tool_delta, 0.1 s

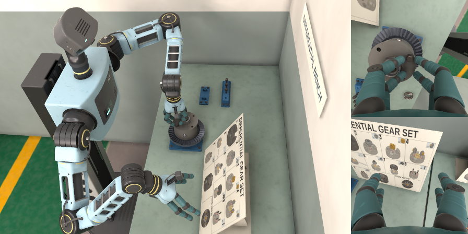R -35 963 506, 71 70 9, 12 0 -99, 112, tips 18 -66 131, 19 65 131, -19 65 132, -19 -66 131. L -87 1082 936, 0 100 0, -99 0 -11, 18, tips 18 17 131, 19 -17 131, -19 -15 130, -19 16 131. Base. Camera 1223, -6 75 66, 100 8 0

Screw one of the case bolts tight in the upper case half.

R500500500500500500499t500500500i500500500m500500500r500500500 L501506497500500466501t500500500i500500500m500496501r500501500 B500500500
